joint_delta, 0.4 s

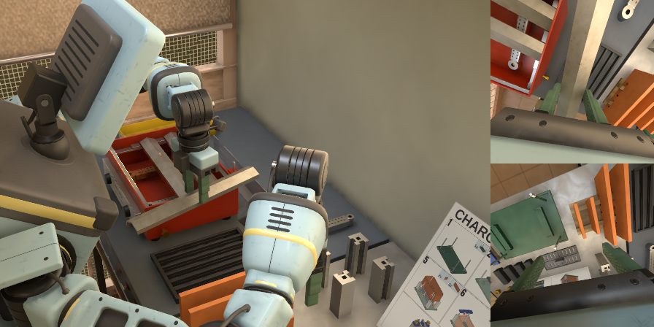R joints 129 56 -69 104 -79 115 -129, 477 -318 243, 0 0 -100, 0 100 0, 110. L joints 137 25 -87 112 106 -94 -75, 422 65 180, 1 1 -100, 31 -95 0, 44. Torso joints 345. Base. Camera 107 -1007 943, 32 79 -53, 93 -37 0

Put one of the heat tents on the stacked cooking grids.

R497501499501499498500500 L422430453460404553395490 T501 B500500500
